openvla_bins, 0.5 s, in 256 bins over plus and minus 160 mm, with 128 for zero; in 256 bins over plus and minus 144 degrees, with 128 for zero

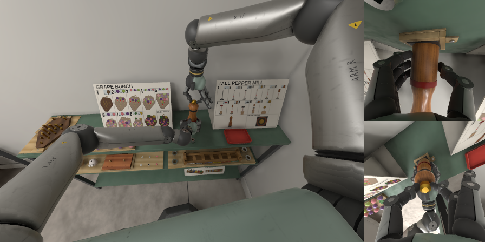R 63 -107 631, 1 65 76, 94 25 -23, 17, tips 0 -17 144, 23 86 142, 0 18 146, -23 86 142. L 62 8 754, 25 -28 93, -96 -22 19, 51, tips 0 35 145, 23 -32 146, 0 -34 146, -23 -31 147. Base. Camera 636, 0 -65 -76

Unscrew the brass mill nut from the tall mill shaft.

128 128 128 128 93 88 7 128 112 138 128 128 129 128 151 144 128 128 129 127 128 128 128 128 128 75 128 128 128 128 128 128 128 128 128 128 128 128 128 128 128
